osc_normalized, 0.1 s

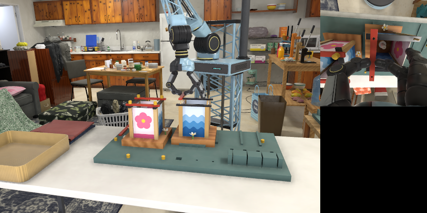R 641 238 243, -1 4 -100, -47 88 4, 8, tips 0 -19 159, 30 96 176, 0 12 160, -30 95 176. Base. Camera 1642 989 542, -71 -64 -27, -66 75 -3

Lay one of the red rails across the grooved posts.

[0.000, -0.002, -0.007, 0.000, 0.000, -0.007, 1.00, 0.000, 0.000, 0.000, 0.000, 0.000, 0.000, 0.000, 0.000, 0.000, 0.000, 0.000, 0.000, 0.000, 0.000, 0.000]
